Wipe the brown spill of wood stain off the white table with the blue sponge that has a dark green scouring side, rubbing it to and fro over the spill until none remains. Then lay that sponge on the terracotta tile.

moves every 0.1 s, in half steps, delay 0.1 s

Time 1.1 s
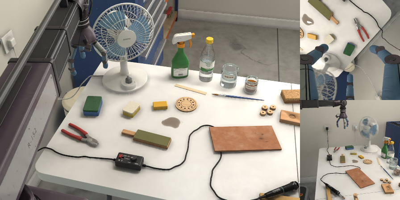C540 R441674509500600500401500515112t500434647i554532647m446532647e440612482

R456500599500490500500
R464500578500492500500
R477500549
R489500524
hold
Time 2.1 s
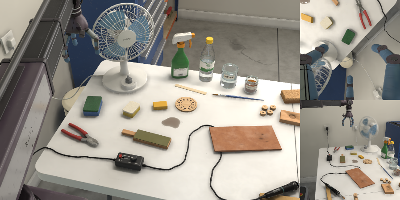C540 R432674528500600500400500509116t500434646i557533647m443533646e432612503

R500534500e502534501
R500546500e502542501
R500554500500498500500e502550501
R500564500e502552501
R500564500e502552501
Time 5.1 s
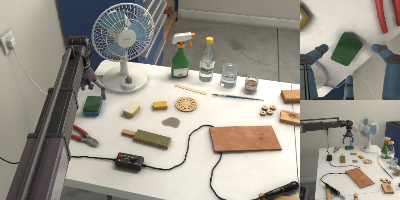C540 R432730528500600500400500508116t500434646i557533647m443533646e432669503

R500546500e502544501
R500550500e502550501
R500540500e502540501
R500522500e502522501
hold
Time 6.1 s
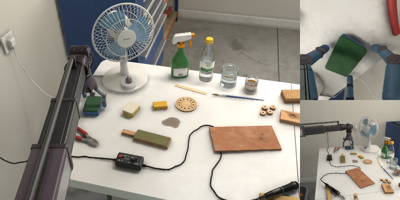C540 R432740528500600500400500508104t500442646i553531647m448530646e432678503

Ri490494500m511494500
Ri490494500m511494500
Rt500503500i490494500m511494500
Rt500505500i490494500m510494500
Rt500508500i495497500m504497500
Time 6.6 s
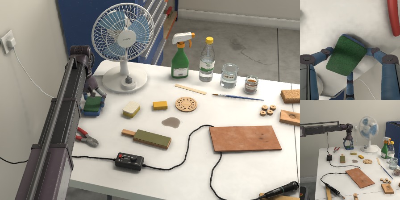C540 R433740528500600500400500508080t500448646i541523647m461523646e433678503

Rt500512500i495498500m504497500
Rt500512500i495497500m504497500
Rt500499500
hold
Rt500505499i495497499m505497499
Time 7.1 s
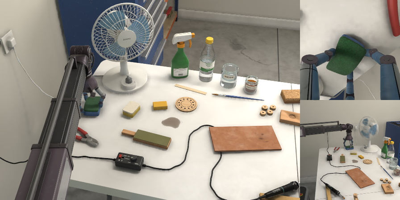C540 R433740528500600500400500508073t500451647i537522647m464521647e433678503

Rt500510499i494496498m506496499
hold
hold
Rt500507499i495497499m505497499
hold
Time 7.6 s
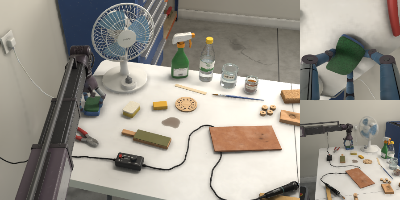C540 R433740528500600500400500508067t500456647i534520646m466520647e433678503

R500490500m505496499e502490501
R500474500i495496499m505496499e502474501
R500456500e502458501
R502448501t500506499m505496499e502450501
R500450500e502450501
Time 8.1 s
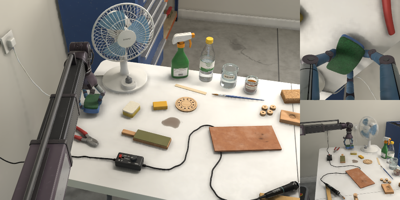C540 R433735528500600500400500508065t500457646i533520646m467520647e433675503

R500462500e502462501
hold
Ri495496499
hold
hold
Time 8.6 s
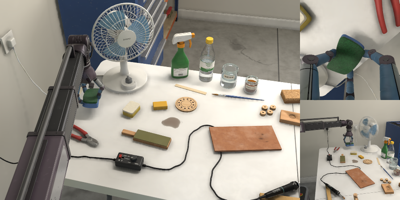C540 R433729528500600500400500508064t500458646i533520646m467520647e433667503

Rt500506499m505496499
hold
R508500497
R529500492
R558500483
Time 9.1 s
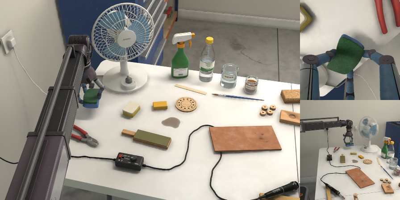C540 R434729528500600500400500508063t500458646i533520646m467519647e433667503

R584500476
R601500470
R609500466
R611500467
R611500467
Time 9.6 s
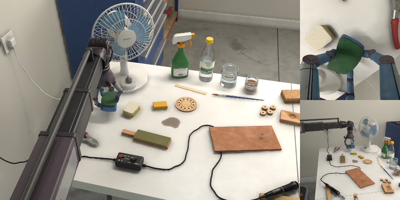C540 R454729522500600500400500508063t500458646i533520646m468519647e449667497

R611500467
R611500467
R611500467
R611500467
R611500467
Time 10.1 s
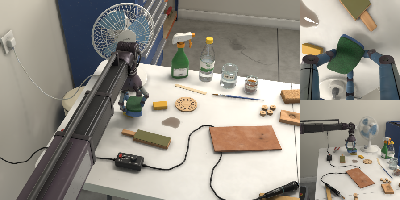C540 R480729514500600500400500508063t500458646i533520646m468519647e472667490

R611500467
R606500469
R586500475
R563500481
R532500489
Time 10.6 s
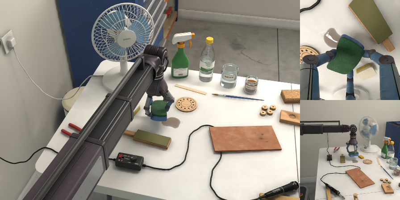C540 R504729507500600500400500508063t500458646i533520646m468519647e493667484

R512500496
hold
hold
R500502500
R500514500e500514500
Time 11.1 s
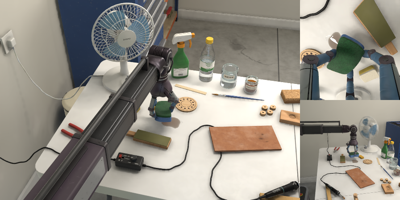C540 R507729506500600500400500508063t500458646i533520646m468519647e497667483

R500532500e500532500
R500548500e500546500
R500554500e500552500
R500550500e500552500
R500538500e500538500
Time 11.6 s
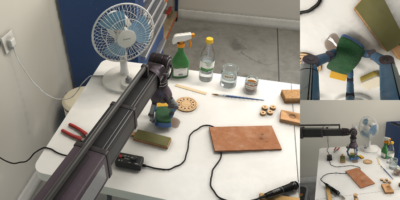C540 R507739506500600500400500508063t500458646i533520646m468519647e497677483

hold
hold
hold
hold
R516500502
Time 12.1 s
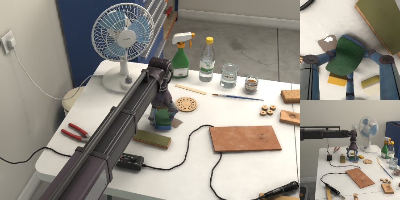C540 R507741506500600500400500508062t500459646i533520646m468519646e497679483

R533500502
R559500501
R574500496
R571500493
R553500490
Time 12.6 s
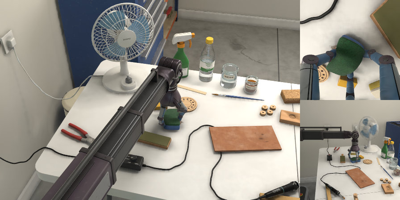C540 R519741506500600500400500508062t500459646i533520646m468520646e508679483

R516500491
R481500495
R447500499
R428500503
R431500508
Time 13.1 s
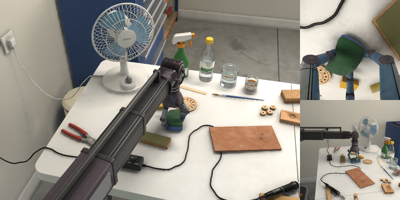C540 R516741505500600500400500508062t500459646i533519646m468519646e506679482

R447500510
R484500509
R519500505
R555500502
R574500498
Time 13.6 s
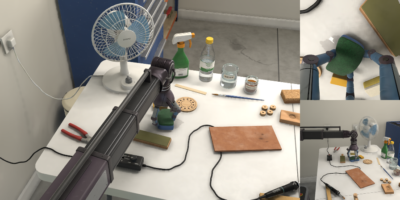C540 R510741506500600500400500508062t500459646i533520646m468520646e499679483

R571500493
R553500490
R516500491
R481500493
R449500498
